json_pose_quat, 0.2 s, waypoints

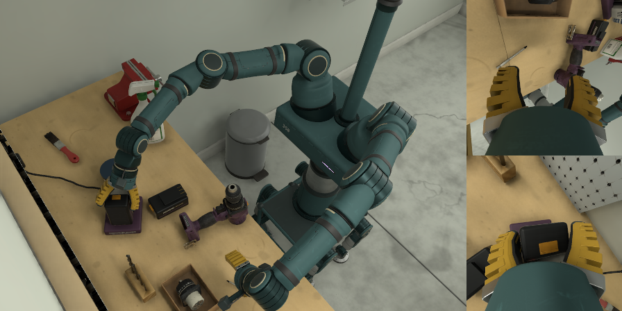R 834 -135 122, 54 27 -79, 78 -52 35, 67. L 683 238 128, -9 -60 -79, -10 -79 61, 65. Camera 998 565 1234, -39 -46 -80, -79 61 3
{"right": {"position": [0.834, -0.135, 0.122], "rotation": [0.025, 0.812, 0.488, 0.320], "gripper": 0.067}, "left": {"position": [0.683, 0.238, 0.128], "rotation": [0.322, 0.944, -0.062, -0.026], "gripper": 0.065}}

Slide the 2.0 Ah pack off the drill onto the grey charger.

{"right": {"position": [0.834, -0.134, 0.121], "rotation": [0.023, 0.814, 0.488, 0.313], "gripper": 0.058}, "left": {"position": [0.685, 0.238, 0.127], "rotation": [0.322, 0.944, -0.061, -0.027], "gripper": 0.063}}
